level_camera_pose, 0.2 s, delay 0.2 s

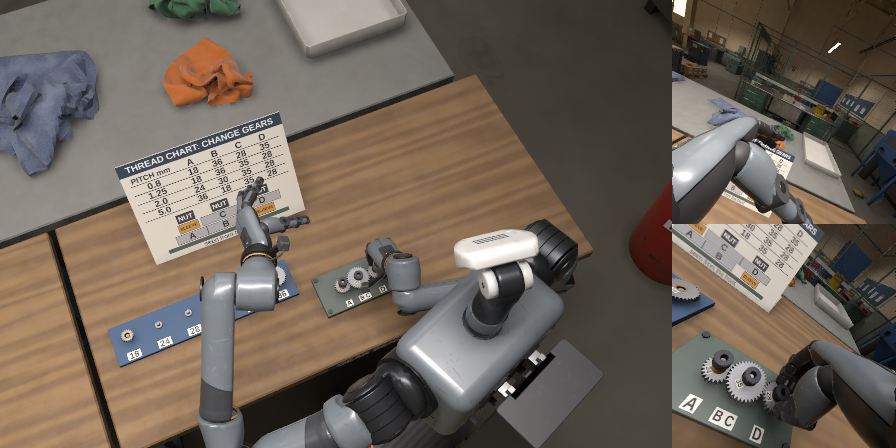R 111 1656 716, 0 100 -1, -31 1 95, 19, tips 12 28 123, 25 66 125, 6 62 123, -14 43 56. L -104 1217 662, 53 45 71, 79 4 -61, 96, tips 17 13 122, 29 -106 124, 6 -107 125, -18 -107 121. Base. Camera 2581, 0 89 45, 100 0 0
R528914429500600499469501595019t500500500i500500500m500500500r500500500 L474804415553545571579504439096t500500500i500500500m500500500r500500500 B500500500

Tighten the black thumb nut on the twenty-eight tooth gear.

R528914429501600499421501562029t505496500i500504500m500508501r500498507
